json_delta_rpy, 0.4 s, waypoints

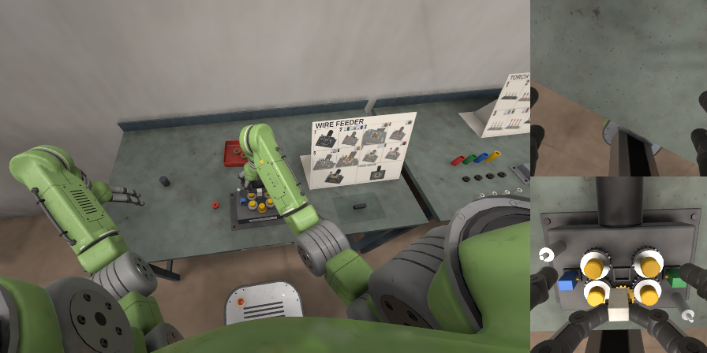R 477 -39 155, 0 0 -100, -1 -100 0, 99, tips 18 -57 147, 18 57 147, -18 14 146, -18 -15 146. L 421 425 204, 0 0 -100, 49 -87 0, 126, tips 18 74 147, 18 -74 147, -18 -74 147, -18 74 147. Base. Head -8 58. Camera 104 -7 825, 52 -8 -85, -14 -99 0

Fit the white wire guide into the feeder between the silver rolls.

{"right": {"position": {"x": 2.2, "y": -1.8, "z": -26.9}, "rotation": {"roll": -0.3, "pitch": 0.0, "yaw": 0.0}, "grip": 0.79, "thumb": {"thumb_x": 0.0, "thumb_y": -0.2, "thumb_z": 0.0}, "index": {"index_x": 0.0, "index_y": -0.3, "index_z": -0.4}, "middle": {"middle_x": 0.0, "middle_y": -17.9, "middle_z": -8.0}, "ring": {"ring_x": 0.0, "ring_y": 17.8, "ring_z": -7.8}}, "left": {"position": {"x": -2.9, "y": -1.4, "z": 1.8}, "rotation": {"roll": 0.2, "pitch": -0.1, "yaw": -0.2}}, "base": {"forward": -0.2, "left": -0.2, "turn_left": 0.0}, "head": {"pan": -0.1, "tilt": -0.2}}
